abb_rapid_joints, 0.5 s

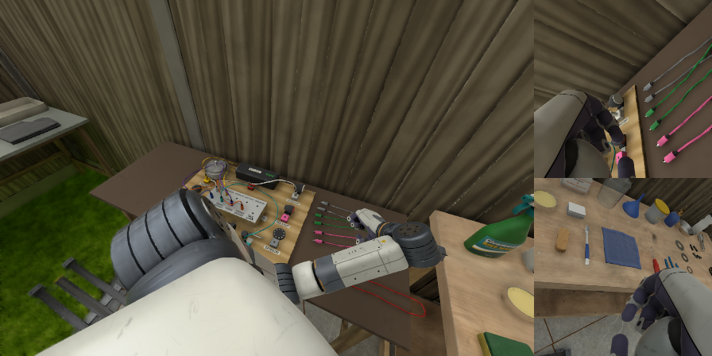R joints -46 70 68 124 79 -79 15, 391 -471 1203, 0 0 -100, 100 0 0, 6, tips 18 32 106, 18 62 108, 7 44 74, -10 40 66, -22 39 59. L joints 20 -2 -21 99 -47 -112 42, 510 222 990, -20 32 -93, -65 -75 -11, 7, tips 18 -31 106, 18 -63 108, 6 -44 74, -10 -40 66, -21 -39 60. Torso joints 842. Base. Head 58 43. Camera 92 70 1558, 38 62 -69, 85 -52 0
T_ROB_R: MoveAbsJ [-45.5,69.6,67.5,124.3,78.9,-79.0,15.5], vmax, fine, tool0;
T_ROB_R: g_MoveTo 6.4;
T_ROB_R: Set_thumb [18.1,31.5,106.2];
T_ROB_R: Set_index [18.2,62.4,107.9];
T_ROB_R: Set_middle [6.6,43.5,73.9];
T_ROB_R: Set_ring [-9.8,40.3,66.0];
T_ROB_R: Set_little [-21.5,39.5,59.4];
T_ROB_L: MoveAbsJ [19.9,-1.9,-21.4,99.2,-46.8,-112.4,42.3], vmax, fine, tool0;
T_ROB_L: g_MoveTo 7.3;
T_ROB_L: Set_thumb [17.6,-31.1,106.2];
T_ROB_L: Set_index [18.0,-63.0,107.6];
T_ROB_L: Set_middle [6.0,-43.9,74.4];
T_ROB_L: Set_ring [-9.8,-40.1,65.8];
T_ROB_L: Set_little [-21.1,-39.1,59.6];
Set_torso [842.2];
Set_base [0.0,0.0,0.0];
Set_head [58.4,43.5];

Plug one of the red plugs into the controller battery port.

T_ROB_R: MoveAbsJ [-45.6,70.0,67.2,123.9,78.8,-78.7,15.5], vmax, fine, tool0;
T_ROB_R: g_MoveTo 6.7;
T_ROB_R: Set_thumb [18.0,31.3,106.3];
T_ROB_R: Set_index [18.2,62.0,107.4];
T_ROB_R: Set_middle [6.6,43.9,73.6];
T_ROB_R: Set_ring [-9.8,40.2,65.6];
T_ROB_R: Set_little [-21.5,39.5,59.2];
T_ROB_L: MoveAbsJ [20.1,-2.0,-21.3,98.8,-46.7,-112.2,42.5], vmax, fine, tool0;
T_ROB_L: g_MoveTo 7.5;
T_ROB_L: Set_thumb [17.5,-31.3,106.2];
T_ROB_L: Set_index [17.2,-63.0,107.8];
T_ROB_L: Set_middle [6.0,-44.0,74.7];
T_ROB_L: Set_ring [-9.9,-40.2,65.3];
T_ROB_L: Set_little [-20.8,-39.1,59.7];
Set_base [-66.1,99.7,-8.5];
Set_head [58.3,43.5];
